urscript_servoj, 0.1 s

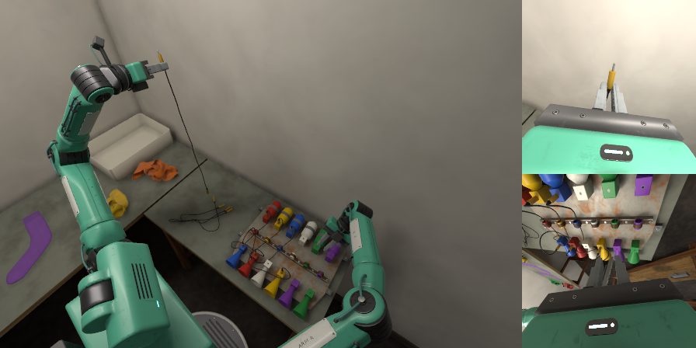R joints 106 21 -124 60 -37 94 15, 660 -168 195, -48 21 -85, 14 -94 -32, 22. L joints 150 67 -86 102 73 -83 -116, 495 444 774, 98 14 -17, 20 -89 42, 10. Torso joints 628. Base. Camera 154 -285 1145, 48 44 -76, 69 -73 1
servoj([1.8430, 0.3717, -2.1628, 1.0450, -0.6457, 1.6381, 0.2576]) # right
rq_move(204) # right
servoj([2.6259, 1.1710, -1.4995, 1.7884, 1.2703, -1.4414, -2.0254]) # left
rq_move(233) # left
set_torso([0.628])
set_base([0.000, 0.000, 0.0000])

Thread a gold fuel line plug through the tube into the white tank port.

rq_move(255) # left
set_base([0.000, 0.000, 0.0003])
